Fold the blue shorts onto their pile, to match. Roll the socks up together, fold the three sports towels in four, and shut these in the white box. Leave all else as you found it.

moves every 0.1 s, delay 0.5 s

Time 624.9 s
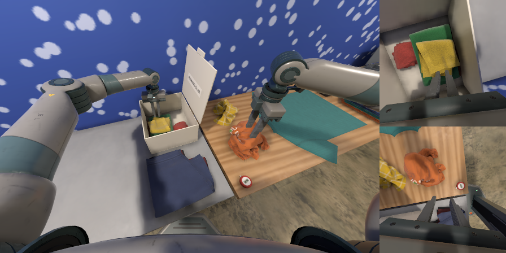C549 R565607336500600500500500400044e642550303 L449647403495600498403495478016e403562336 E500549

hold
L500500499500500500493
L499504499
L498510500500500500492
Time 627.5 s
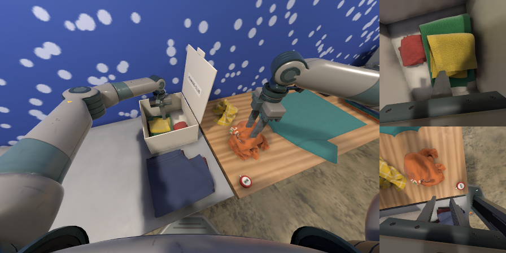C549 R565607336500600500500500400044e642550303 L456658407500600500403500475000e410570337 E500549

L506499502
L505499502
L506499502
hold
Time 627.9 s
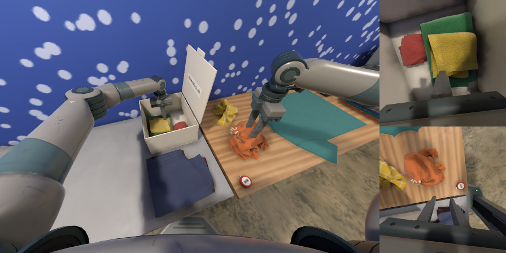C549 R565608336500600500500500400044e642550303 L457659408500600500403500475000e412571338 E500549

hold
hold
L499494499
L499489499
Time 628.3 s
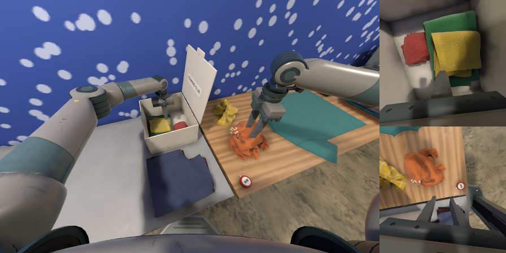C549 R565607336500600500500500400044e642550303 L460659409500600500403500475000e415570339 E500549

L499483499
L499480499
L499477499
L500475499500500500513
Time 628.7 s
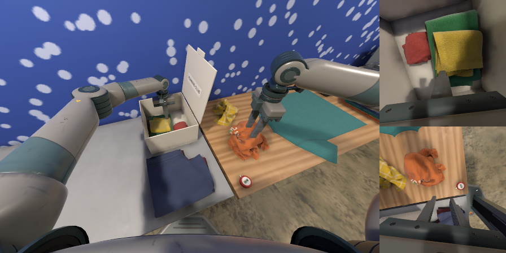C549 R565607336500600500500500400044e642550303 L460659409500600500403500475000e416570339 E500549

L502470498501499500500
L504466497502497500514
L505462497504497500500e493476500
L505461497504497500512
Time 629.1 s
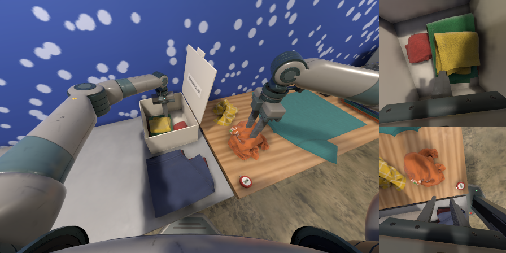C549 R565607336500600500500500400044e642550303 L460652409500600500403500475000e414567339 E500549

L505460497504497500500
L505461496503496500513
L505461497503496500500
L505463497503497500500
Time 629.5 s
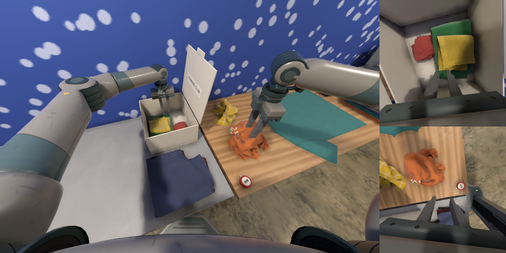C549 R565607336500600500500500400044e642550303 L461641409500600502404500473025e411560339 E500549

L504475497502498500500
hold
L499497499
L499499499
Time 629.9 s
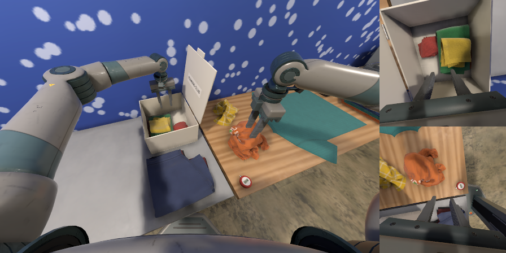C549 R565608336500600500500500400044e642550303 L463627408499600507405502468050e408552338 E500549

L499499499
L500497498
L505483498502500500500
L510468498503500501500
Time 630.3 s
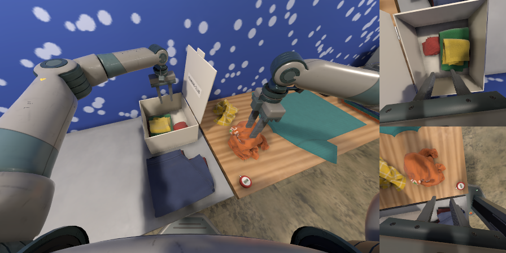C549 R565608336500600500500500400044e642550303 L465621408499600509406502467050e408549338 E500549

L513456498504500501500e508475500
L515453497504500500500e509473500
L514453497505500500500e509473500
L514454497505500500500
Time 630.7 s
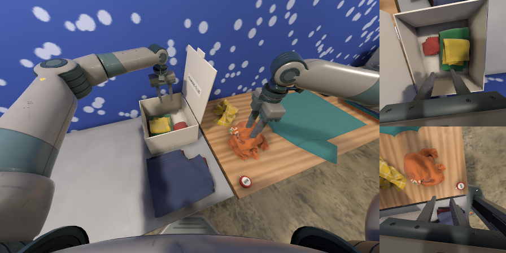C549 R565608336500600500500500400044e642550303 L465620408499600509406502467050e408548338 E500549

L514454497505500500500
L514453498504500500500
L515453497504500501500
L515454498504499501500
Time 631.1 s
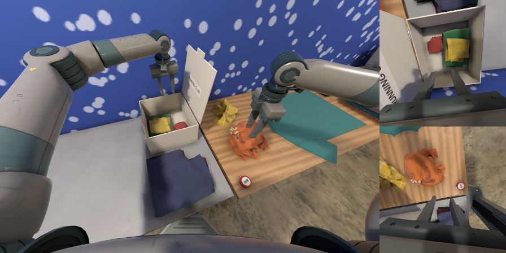C549 R565608336500600500500500400044e642550303 L470604407498599515406503467050e410539338 E500549

L517455498505499500500e518474498
L520456499505500500500
L522457499505500500500
L522457499505500500500
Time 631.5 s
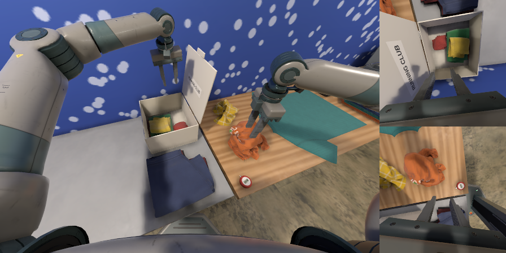C549 R565608336500600500500500400044e642550303 L476587407498598520406505467050e413530337 E500549

L522457500505499500500
L522457500505500500500
L522457500505500501500
L522459500506500501500e529478494
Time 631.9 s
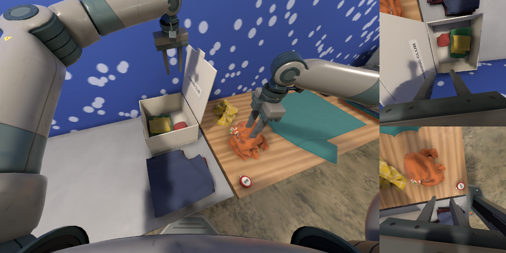C549 R565607336500600500500500400044e642550303 L483571407497596526406506467050e419520336 E500549

L524468500e531482495
L525478501504499500500
L526487502503500501500
L526490504503500501500
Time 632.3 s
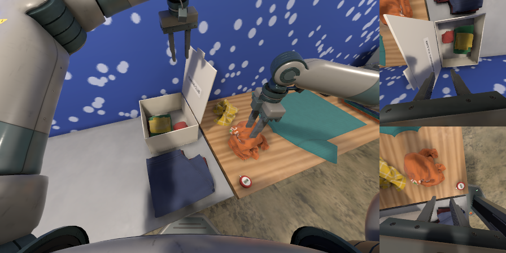C549 R565607336500600500500500400044e642550303 L491556407497595532406508467050e428513335 E500549

L525493504
L524497504
L523500504
L521501504
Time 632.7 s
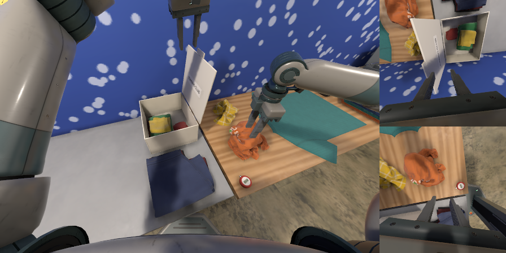C549 R565608336500600500500500400044e642550303 L501547408496593536406509467050e438507333 E500549

L513500502
hold
L500499498
hold
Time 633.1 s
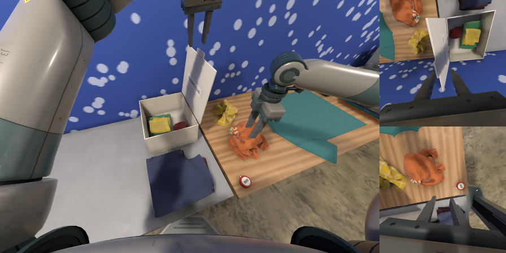C549 R565608336500600500500500400044e642550303 L510546410495593537406508467050e450507332 E500549

hold
L499504500501500500494
L499509502501500500488
L498514505
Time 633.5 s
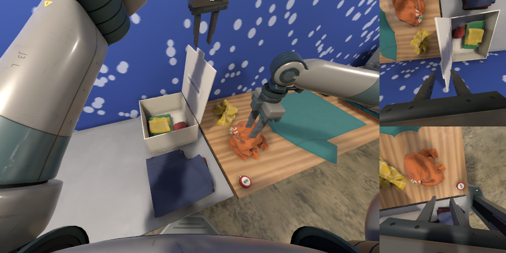C549 R564608336500600500500500400044e642550303 L514546411495593538406508467050e454508332 E500549

L497517506500500500494
L497520507
L497521506500500500494e502512504
L498519506e502511503
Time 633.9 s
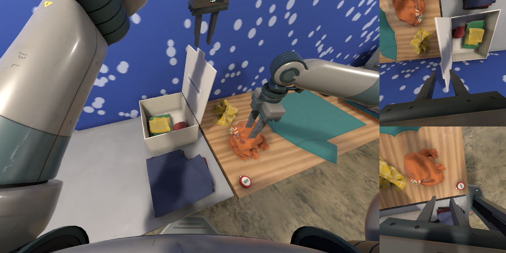C549 R565608336500600500500500400044e642550303 L514548411495592538406508467038e454509333 E500549

L498518505500500499494e503511505
L498516504
L497513504
L498507502
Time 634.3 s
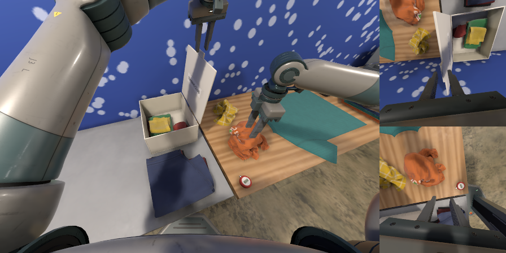C549 R565608336500600500500500400044e642550303 L513556414495592538406508467026e454513334 E500549

L498503500
hold
hold
hold
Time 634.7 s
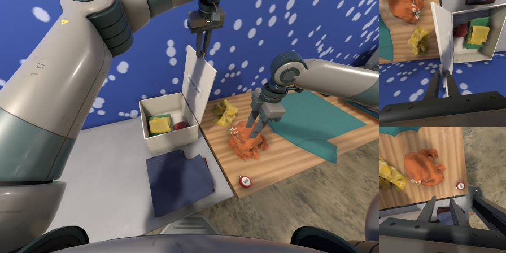C549 R565608336500600500500500400044e642550303 L513561416495592538406509467020e453516336 E500549

L495499497500500499500
L489498495501500497500
L482496492501500495500
L477496490501500493500
L472496489501500492500
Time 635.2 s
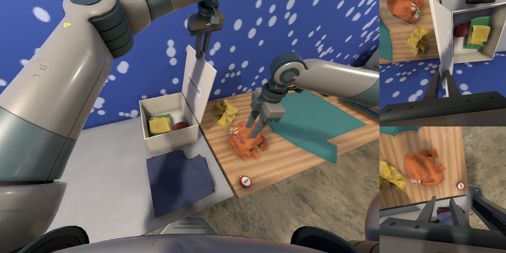C549 R565608336500600500500500400044e642550303 L513562417495592538406509467021e453516336 E500549

L470497488500500491500
L467498487500501490500e446505497
L467500487500501490500
L465501486501501490500
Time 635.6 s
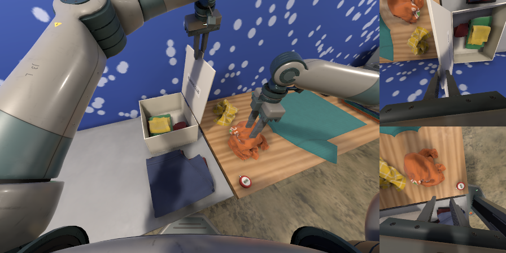C549 R564608336500600500500500400044e642550303 L508561415500592539407514467020e442516336 E500549

L465503486501501490500
L465504486501501489500
L466506486500501489500
L468507487500501490500
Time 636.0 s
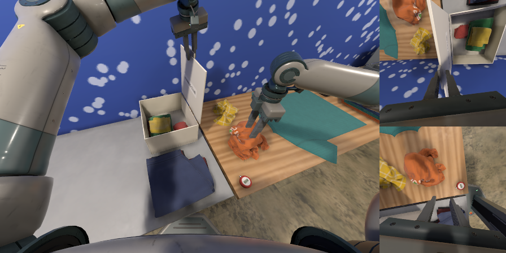C549 R565607336500600500500500400044e642550303 L497561411511591540409525468020e422517335 E500549

L470508488501501491500e456519485
L473509489501501492500e461517485
L476508490501501493500
L485505492500500495500
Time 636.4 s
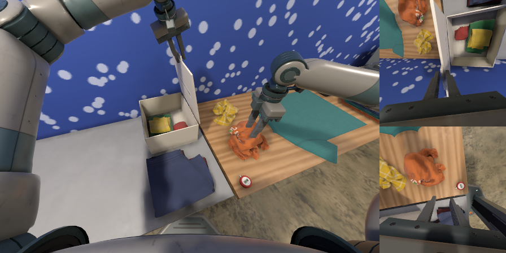C549 R565607336500600500500500400044e643550303 L485562407523588541412537469020e402523332 E500549

L493502496
hold
hold
hold
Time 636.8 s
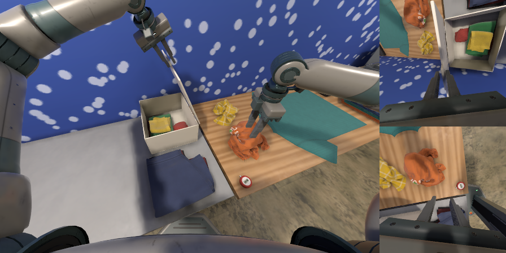C549 R565608336500600500500500400044e643550303 L476566403532585542416546471020e386529326 E500549

hold
hold
L500499499
hold
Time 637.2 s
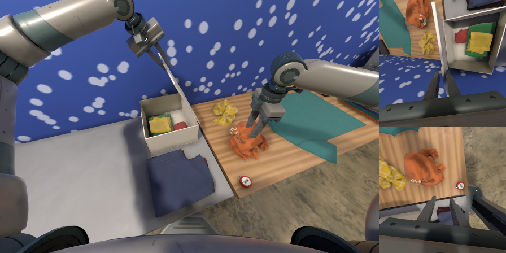C549 R565608336500600500500500400044e643550303 L474567402534584542418548471020e384531325 E500549

hold
L493502496500501498500
L486505493501501495500
L478510491501501493500
L475513489501501492500
L472515489501501491500
L472517488502501490500
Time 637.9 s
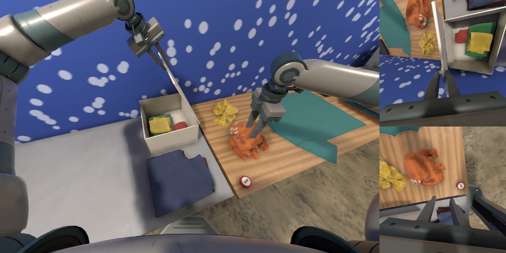C549 R565608336500600500500500400044e643550303 L474567402534584542417548471020e383531325 E500549

L471520488502502489500
L472522488502502489500
L472524488501502489500
L473525489502502489500e472526469
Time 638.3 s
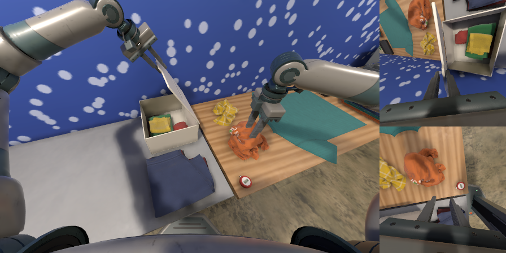C549 R565608336500600500500500400044e643550303 L466571400542581542421555472020e372539318 E500549

L473526489502502489500
L474528489502502489500
L475529489502502489500
L476530490502502489500
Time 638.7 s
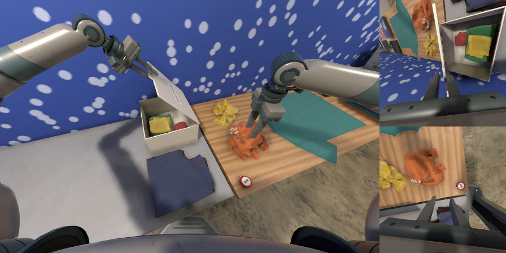C549 R565608336500600500500500400044e643550303 L456578396553573543429566475020e360549307 E500549

L478530490502502489500
L480531491502502489500
L482531492502502490500
L484532492502502490500
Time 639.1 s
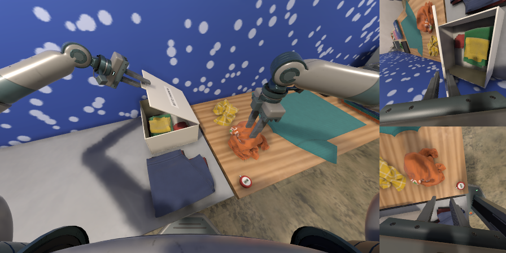C549 R565608336500600500500500400044e643550303 L446588392563564543438576478020e351558295 E500549

L486531493502502491500
L487530494502502491500
L489527495502502492500
L491524495502502493500e502520494
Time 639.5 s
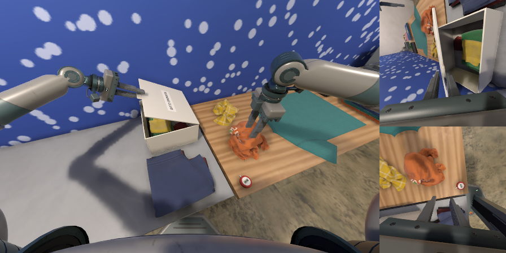C549 R565608336500600500500500400044e643550303 L439600389573554543449584482020e346568286 E500549

L494521496502502494500
L495517496502501495500
L496514497501501496500
L497511497501501497500
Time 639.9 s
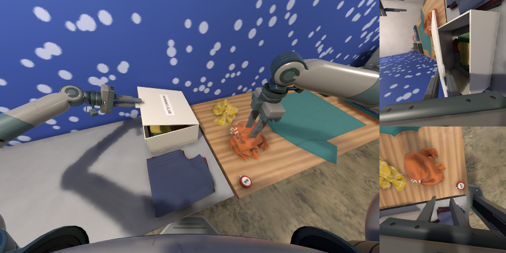C549 R565608336500600500500500400044e643550303 L433611387580544542459590485020e345577281 E500549

hold
L500502498
hold
hold
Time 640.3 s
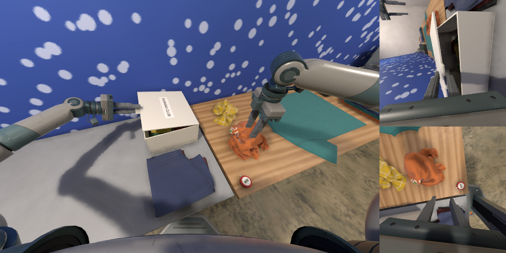C549 R565607336500600500500500400044e643550303 L430620386584536541466593488020e346582279 E500549

hold
L498503498501500498500
L496508497501500497500
L494512496501501496500
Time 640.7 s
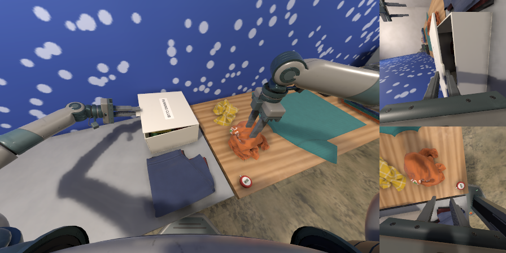C549 R565607336500600500500500400044e643550303 L430622386585535540467594489021e346584278 E500549

L494512496501501496500
L495512497501501496500e507519498
L497514497501501496500e508520499
L499513498501501496500e510522501
L500513498501501497500e509520500
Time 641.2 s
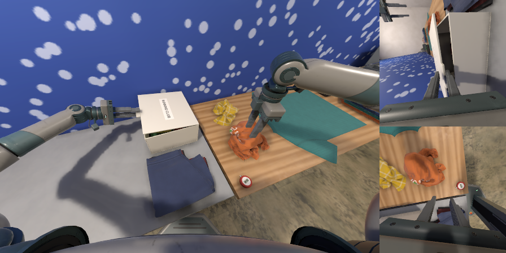C549 R565607336500600500500500400044e643550303 L429624385586532540470595489020e347587278 E500549

L500511499501500497500e509519500
L500510499501500498500e509518500
L500509499501500498500e509516501
L500510499e509516502
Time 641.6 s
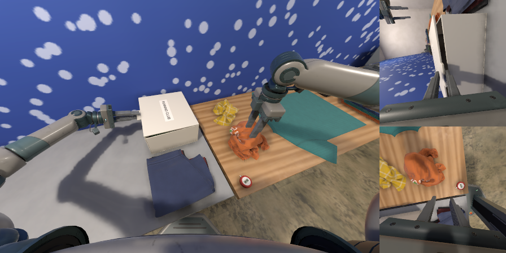C549 R565607336500600500500500400044e643550303 L427630385588527539475596491020e349593277 E500549

L500508499500500499500e506510502
Le503505501
hold
hold
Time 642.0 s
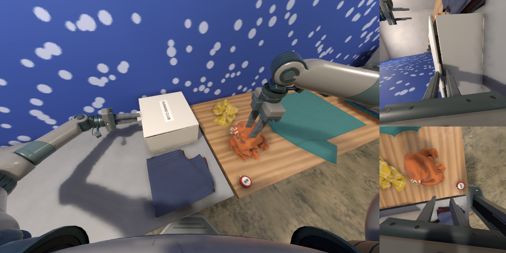C549 R565608337500600500500500400044e643550304 L427633385589522539479597493022e352600276 E500549

hold
hold
L499500498500500501509
L498499498500500501519e502503501
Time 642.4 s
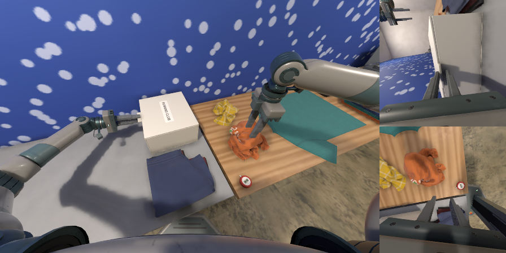C549 R565607337500600500500500400044e643550304 L427635385589521539480598493021e353602276 E500549

L497497498e501502500
L496495497500500501505e500500499
L490493493
L483491490500500500505
L478490489
L476490488e495499490
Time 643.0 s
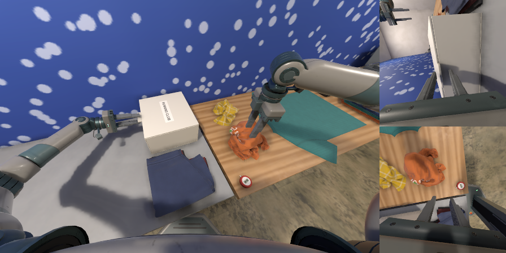C549 R565608336500600500500500400044e643550303 L426635385589522539479598493040e353603275 E500549

L476488486
L476485482500501500505
L476480478e488489480
L477477474e488490477
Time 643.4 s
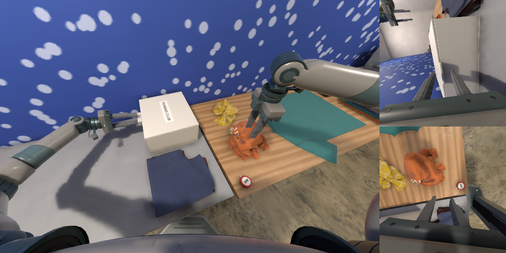C549 R565608336500600500500500400044e643550303 L421632382589522539479597492050e351600272 E500549

L478476473500500500500e489492474
L480476473500500500505e489490475
L483479476e492492478
L487482480e494494483
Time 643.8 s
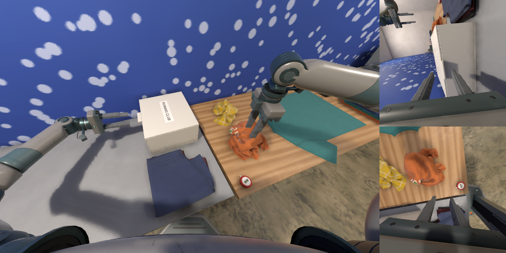C549 R565608336500600500500500400044e643550303 L412627376589522539479597493055e347598266 E500549

L493489488e498500491
L497494494
hold
hold
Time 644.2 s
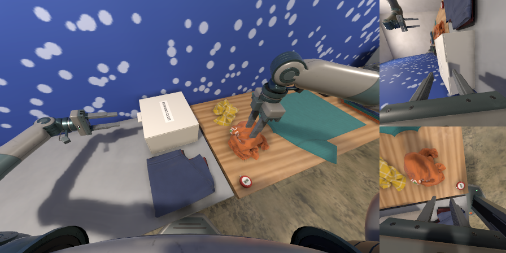C549 R565607337500600500500500400044e643550304 L404619367589523539479597492060e342593256 E500549

hold
hold
hold
hold
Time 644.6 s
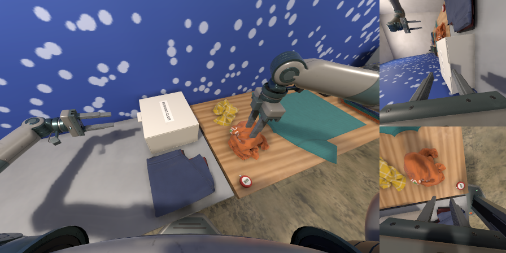C549 R565607337500600500500500400044e643550304 L402616365589523539479597492060e342592253 E500549

L502499498
hold
hold
hold
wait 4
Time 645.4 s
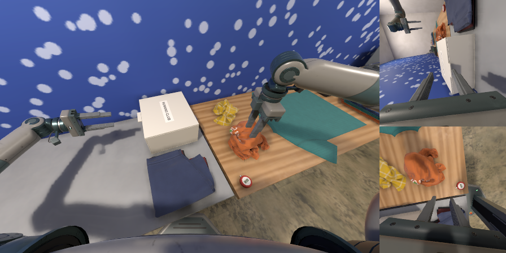C549 R565607337500600500500500400044e643550304 L402616364589522539479597492060e342592253 E500549

hold
hold
hold
hold
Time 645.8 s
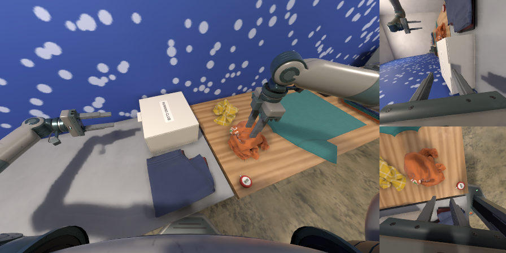C549 R565607337500600500500500400044e643550304 L402616364589522539479597492060e342592253 E500549

hold
hold
hold
hold
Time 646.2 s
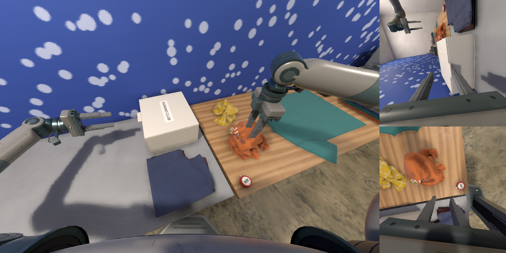C549 R565607337500600500500500400044e643550304 L402616364589522539479597492060e342592253 E500549

done
